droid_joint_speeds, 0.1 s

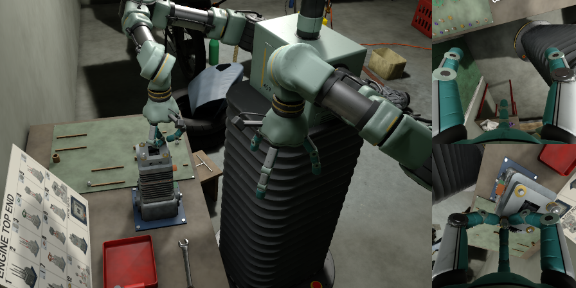R joints 108 24 -103 110 -105 95 -102, 436 -67 233, 0 0 -100, 92 -39 0, 19, tips 0 -17 133, 15 9 133, -15 9 133. L joints 126 62 -91 122 -109 136 -76, 339 302 386, 0 0 -100, 0 -100 0, 142, tips 0 82 147, 71 -41 147, -71 -41 147. Torso joints 376. Base. Camera 790 778 971, -41 -66 -63, -86 51 3

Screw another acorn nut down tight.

[-0.04, 0.01, 0.05, 0.01, -0.04, 0.06, 0.65, 0.93, 0.000, 0.000, 0.000, 0.000, 0.000, 0.000, 0.000, 0.000, 0.000, 0.00, 0.00, 0.00, 0.00, 0.00, 0.00, 0.00, 0.00, 0.000, 0.000, 0.000, 0.000, 0.000, 0.000, 0.000, 0.000, 0.000, 0.000, 0.000, 0.000, 0.00]
